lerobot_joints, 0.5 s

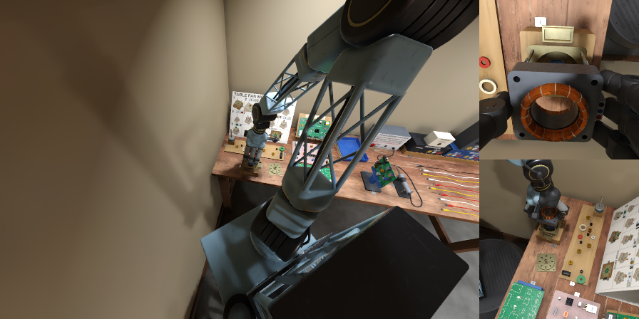R joints 70 19 49 137 -16 29 -148, 461 -165 154, 8 9 -99, -75 66 0, 86, tips 0 -56 176, 30 45 178, 0 53 178, -30 45 178. Torso joints 473. Base. Camera 5 166 836, 53 -29 -80, -49 -87 0
{"j1.pos": 70.4, "j2.pos": 19.3, "j3.pos": 48.7, "j4.pos": 136.8, "j5.pos": -15.9, "j6.pos": 29.1, "j7.pos": -148.4, "grip.pos": 56, "thumb_x.pos": 0.0, "thumb_y.pos": -55.7, "thumb_z.pos": 175.7, "index_x.pos": 30.3, "index_y.pos": 44.7, "index_z.pos": 177.9, "middle_x.pos": 0.0, "middle_y.pos": 53.3, "middle_z.pos": 178.1, "ring_x.pos": -30.3, "ring_y.pos": 44.6, "ring_z.pos": 177.8, "t1.pos": 472.5, "forward.pos": 0.0, "left.pos": 0.0, "turn_left.pos": 0.0}

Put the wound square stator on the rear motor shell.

{"j1.pos": 69.0, "j2.pos": 20.0, "j3.pos": 47.5, "j4.pos": 136.9, "j5.pos": -17.2, "j6.pos": 28.4, "j7.pos": -147.1, "grip.pos": 47, "thumb_x.pos": 0.0, "thumb_y.pos": -24.0, "thumb_z.pos": 170.8, "index_x.pos": 30.3, "index_y.pos": 26.9, "index_z.pos": 174.9, "middle_x.pos": 0.0, "middle_y.pos": 35.6, "middle_z.pos": 176.9, "ring_x.pos": -30.3, "ring_y.pos": 26.9, "ring_z.pos": 174.9, "t1.pos": 472.8, "forward.pos": 0.1, "left.pos": 0.0, "turn_left.pos": 0.0}
